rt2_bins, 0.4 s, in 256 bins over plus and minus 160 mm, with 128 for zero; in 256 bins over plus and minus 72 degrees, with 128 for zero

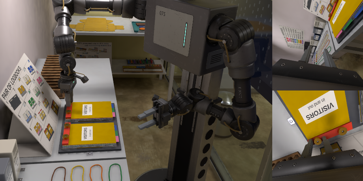R 471 -292 901, 0 0 -100, 68 74 0, 33. L 366 113 969, 99 -6 -10, -10 1 -100, 40. Base. Camera 1024 861 1616, -57 -68 -46, -78 62 5

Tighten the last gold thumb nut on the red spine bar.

0 128 128 129 128 128 128 232 128 128 128 128 128 128 163 128 128 128
